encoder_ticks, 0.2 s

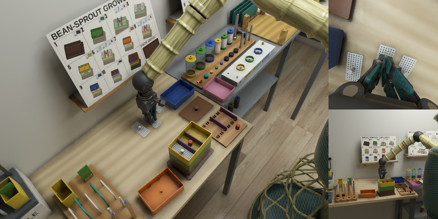R joints 113 16 35 84 -53 -50 66, 845 -112 836, -1 0 -100, 41 91 0, 5. Torso joints 641. Base. Camera 518 550 1767, 23 -59 -77, -96 -26 -8
3339,2232,2442,3004,1444,1482,2802,5,641,0,0,2048

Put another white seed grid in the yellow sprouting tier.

3361,2240,2451,3028,1439,1471,2816,0,641,0,0,2048
